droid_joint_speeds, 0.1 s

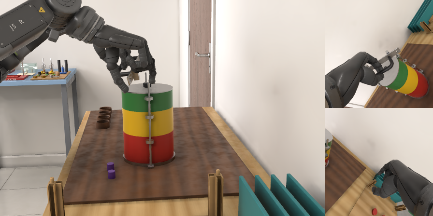R joints 132 69 -91 109 84 -70 33, 522 -305 301, 25 4 -97, 95 17 26, 28, tips 15 17 124, 15 77 126, 7 44 74, -10 40 66, -22 39 59. L joints 137 28 -96 120 64 -79 71, 487 25 292, 45 13 -88, -84 39 -37, 5, tips 16 -34 124, 23 -55 125, 9 -54 125, -10 -42 56, -22 -41 51. Torso joints 190. Base. Camera 494 -1175 456, 9 97 -24, 100 -9 -2

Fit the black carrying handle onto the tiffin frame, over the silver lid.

[0.00, 0.00, 0.00, 0.00, 0.00, 0.00, 0.00, 0.70, 0.000, 0.000, 0.000, 0.000, 0.000, 0.000, 0.000, 0.000, 0.000, 0.000, 0.000, 0.000, 0.000, 0.000, 0.000, 0.09, -0.03, 0.04, -0.24, 0.28, 0.17, -0.95, 1.00, 0.000, 0.000, 0.000, 0.000, 0.000, 0.000, 0.000, 0.000, 0.000, 0.000, 0.000, 0.000, 0.000, 0.000, 0.000, 0.000, 0.000, 0.000, 0.00]
